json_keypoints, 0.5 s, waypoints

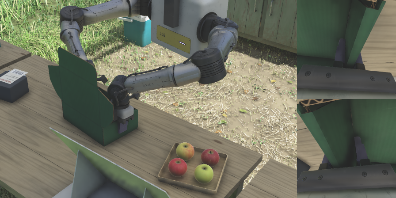R 558 -60 838, 0 -23 -97, -3 97 -23, 33. L 551 190 843, 1 0 -100, -3 100 0, 9. Base. Camera 1420 1268 1846, -58 -62 -54, -74 68 1
{"right": {"points": [557.9, -32.3, 955.3, 559.1, -85.5, 844.6, 557.5, -34.1, 832.4]}, "left": {"points": [550.2, 189.3, 962.9, 550.6, 204.5, 842.9, 551.6, 175.3, 842.8]}, "base": [0.0, 0.0, 0.000]}

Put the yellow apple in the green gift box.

{"right": {"points": [557.3, -55.1, 1002.0, 558.2, -84.0, 882.2, 556.7, -27.6, 881.8]}, "left": {"points": [550.0, 189.2, 964.6, 549.4, 225.5, 845.0, 551.8, 155.6, 844.2]}, "base": [-0.2, 0.0, 0.000]}
